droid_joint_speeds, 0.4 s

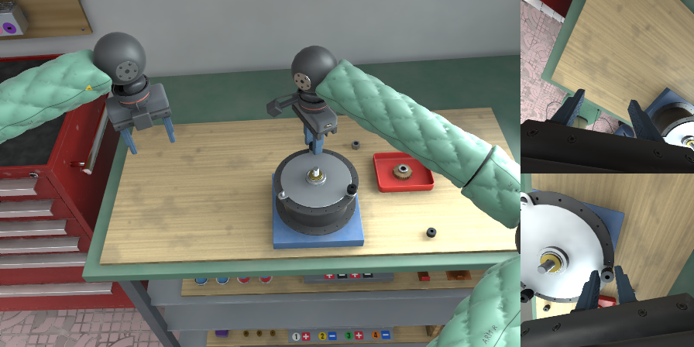R joints 107 56 -89 102 102 -103 -63, 757 -344 157, 0 0 -100, 94 34 0, 24. L joints 120 26 -96 94 -63 95 -99, 740 -3 249, 0 0 -100, 23 -97 0, 70. Torso joints 467. Camera 57 -214 930, 64 0 -77, -10 -99 -8

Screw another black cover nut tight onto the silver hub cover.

[-0.08, 0.00, 0.10, -0.01, -0.03, -0.05, -2.03, 0.78, 0.00, 0.00, 0.00, 0.00, 0.00, 0.00, 0.00, 0.36, 0.004]
